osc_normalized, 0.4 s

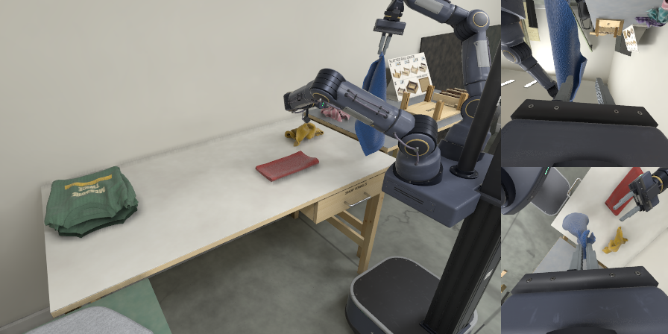R 434 -47 1327, 4 16 -99, 70 70 14, 6. L 516 109 1135, -18 -98 -8, 98 -18 1, 43. Base. Camera -446 1163 1589, 74 -45 -50, -54 -84 -3

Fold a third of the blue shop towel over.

[0.000, 0.000, 0.000, 0.000, 0.000, 0.000, 0.90, -0.122, -0.301, 0.030, 0.003, 0.002, 0.151, 0.38, 0.000, 0.000, 0.000]
